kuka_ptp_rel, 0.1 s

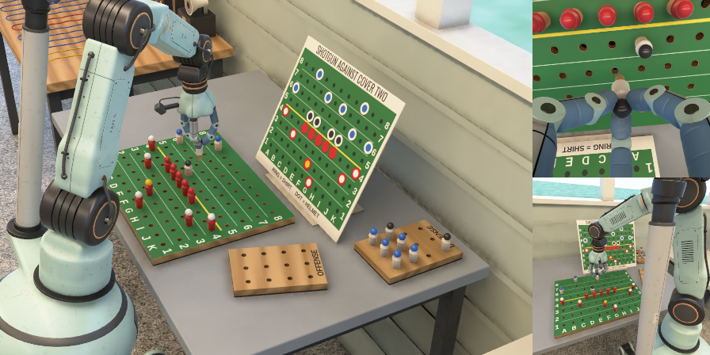R joints -39 6 112 -9 51 -11, 326 258 135, 4 3 -100, 57 82 5, 9, tips 0 -12 145, 11 7 145, -10 6 145. Torso joints 162. Base. Camera -284 -1264 1092, 39 74 -55, 89 -46 1

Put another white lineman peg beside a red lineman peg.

PTP_REL {A1 -2.23, A2 1.35, A3 -1.38, A4 -0.17, A5 0.32, A6 2.32}
GRIP(19.2)
